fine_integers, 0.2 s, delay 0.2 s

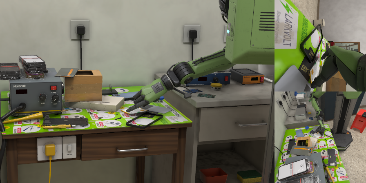R 387 -332 24, 58 -47 -66, 62 78 0, 58, tips 14 -4 125, 14 96 126, 6 44 66, -10 41 59. Camera 461 1363 527, -4 -97 -25, -100 3 3
38666,-33182,2363,7642,21893,-3517,5816,1410,-355,12515,1402,9565,12605,621,4359,6624,-996,4129,5923

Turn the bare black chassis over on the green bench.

38658,-33200,2645,7662,21936,-3537,6254,1510,-555,12415,1502,9965,12505,621,4349,7333,-994,4001,6531
